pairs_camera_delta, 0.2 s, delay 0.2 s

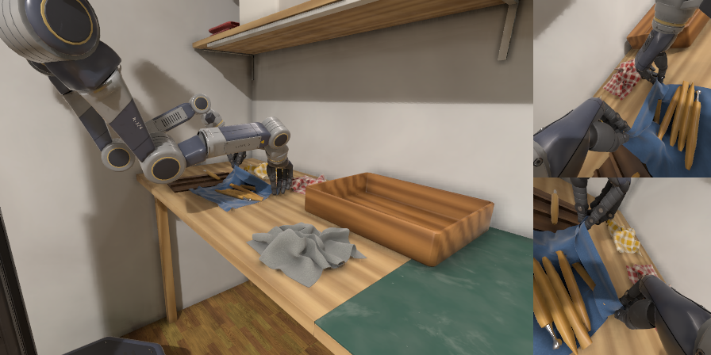R 26 43 942, 0 96 29, 18 -29 94, 0, tips 15 42 125, 21 53 126, 4 50 125, -13 48 122, -28 51 109. L -113 -49 1024, -1 96 27, -97 6 -23, 0, tips 13 -42 125, 22 -52 126, 4 -51 125, -13 -47 122, -28 -49 109. Base. Camera 1070, 1 -96 -27

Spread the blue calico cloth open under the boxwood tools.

R: position x=+0 y=+0 z=+0 grip=+31 thumb thumb_x=+0 thumb_y=-18 thumb_z=-1 index index_x=+0 index_y=+17 index_z=-1 middle middle_x=+0 middle_y=+19 middle_z=+1 ring ring_x=+0 ring_y=+19 ring_z=+0 little little_x=+0 little_y=+18 little_z=+0 | L: position x=+0 y=+0 z=+0 thumb thumb_x=+7 thumb_y=-35 thumb_z=-19 index index_x=-4 index_y=+22 index_z=-10 middle middle_x=+2 middle_y=+9 middle_z=-4 ring ring_x=+0 ring_y=+0 ring_z=+0 little little_x=+0 little_y=+0 little_z=+0 | base forward=+0 left=+0 turn_left=+0.0
